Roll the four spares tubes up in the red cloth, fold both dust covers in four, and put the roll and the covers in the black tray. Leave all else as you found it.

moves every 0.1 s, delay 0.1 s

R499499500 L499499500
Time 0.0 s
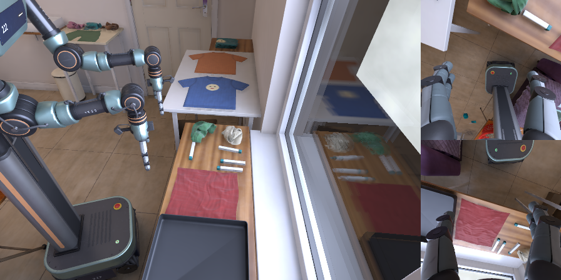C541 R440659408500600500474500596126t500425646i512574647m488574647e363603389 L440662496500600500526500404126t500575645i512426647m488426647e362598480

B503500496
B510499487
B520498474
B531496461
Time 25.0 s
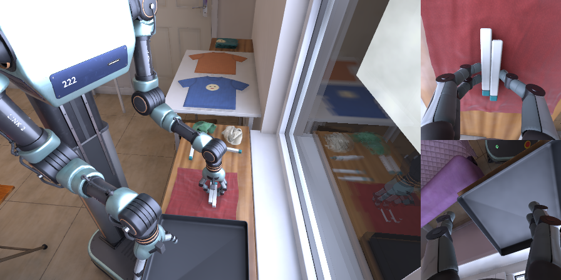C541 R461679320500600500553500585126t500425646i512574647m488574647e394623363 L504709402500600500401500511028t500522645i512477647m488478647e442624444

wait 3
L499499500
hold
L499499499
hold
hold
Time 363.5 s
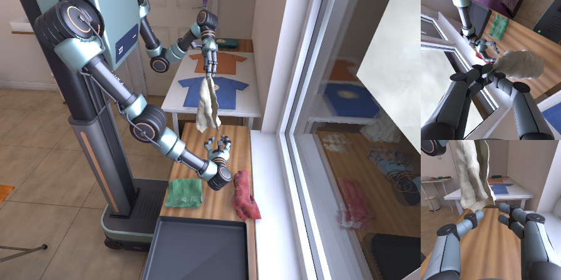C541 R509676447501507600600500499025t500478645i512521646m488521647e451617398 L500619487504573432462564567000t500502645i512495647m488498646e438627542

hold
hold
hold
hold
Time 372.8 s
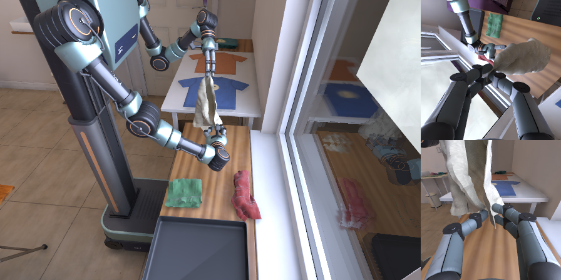C541 R506676467498512599600500502003t500489645i512508647m488509647e443622410 L500619489504573432484567572000t500502645i512495647m488498646e438626545

Rt500504500i500495500m500495500
R498499499t500504500i500495500m500495500
Rt500505500i500495500m500495500
Rt500505500m500495500
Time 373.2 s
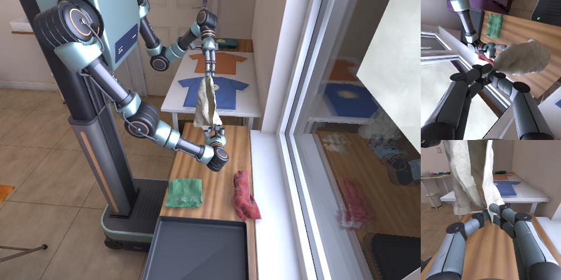C541 R506676466498512599600500502000t500491646i512505648m488505647e443623410 L500619489504573432484567572000t500502645i512495647m488498646e438626545

Rt500506500i500495499
Rt500511495i500489495m500491496
Rt500522488i500480490m500483491
Rt500529481i500474485m500477486
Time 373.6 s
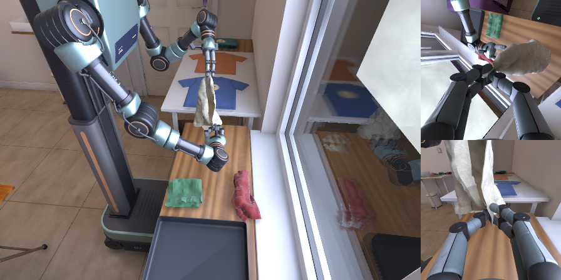C541 R506676466498512599600500502000t500493647i512505648m488501647e443623410 L500619488504573432484567572000t500502645i512495647m488498646e438626545

Rm500478488
Ri500475486
Rt500527483m500480489
hold
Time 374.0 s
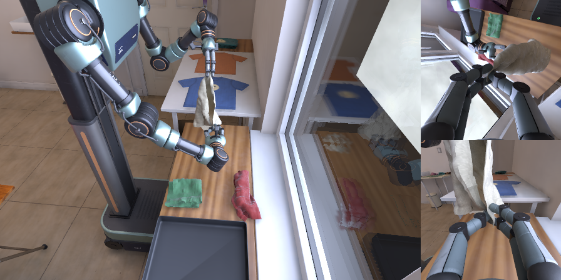C541 R506676466498512599600500502000t500494646i512505648m488500646e443623410 L500619488504573432484567572000t500502645i512495647m488498646e438626545

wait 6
R497496495498501499500 L497499500501503497500
R494494488496501499500 L495500500502506494500
R490491482494502499500 L493501500502509491500
R488488478493503498500 L492502500502512489500
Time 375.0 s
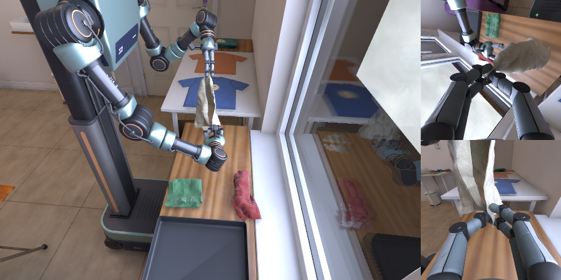C541 R504674462500518598600499501000t500494646i512505648m488500646e434626409 L499619489504574433495567574000t500502645i512495647m488498646e437626545

R487487476492503498500 L491503500502513488500
R488487477492502499500 L491504500502513488500
R488487478491502499500 L492504500502513488500
R488487479492503498500 L492504501503513488500
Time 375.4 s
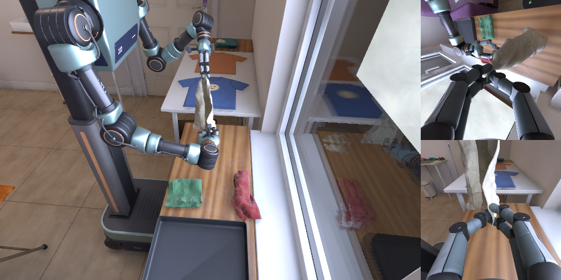C541 R499669452504531595600497497000t500494646i512505648m488500646e420630404 L496621489505575434521564574000t500502645i512495647m488498646e433627545

R487487480492503498500 L491505501503513488500
R487486480492503498500 L491506500502513487500
R487485482492502498500 L491506500502513488500
R487485483492502498500 L491507501503513488500
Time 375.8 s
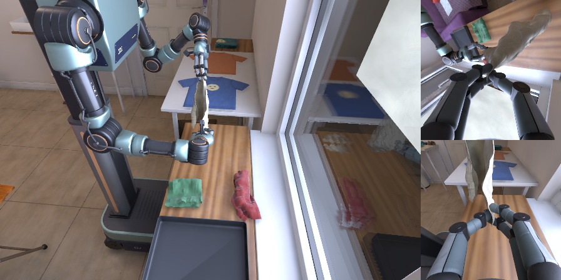C541 R493664443509543590600494493000t500494646i512505648m488500646e409630399 L492624489506576436547555569000t500502645i512495647m488498646e428628545

R488485485492503499500 L492508501502513488500
R488485486492503499500 L492508501502513488500
R488484487491503498500 L492508501502513487500
R487484488492502498500 L491508500502512487500
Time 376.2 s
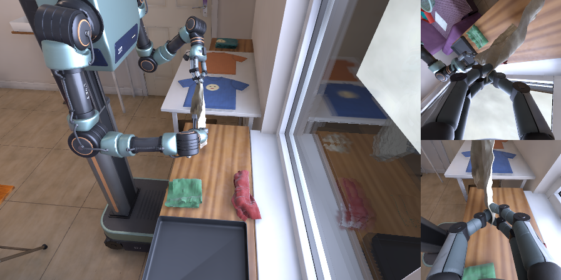C541 R488658437514554583599491490000t500494646i512505648m488500646e401629393 L489628490508577436569542559000t500502645i512495647m488498646e422628546

R487483489492502498500 L491508500503512488500
R487483490492503498500 L491509501503513488500
R487483493492503499500 L492509501502513488500
R488483495492503499500 L492510501502513488500
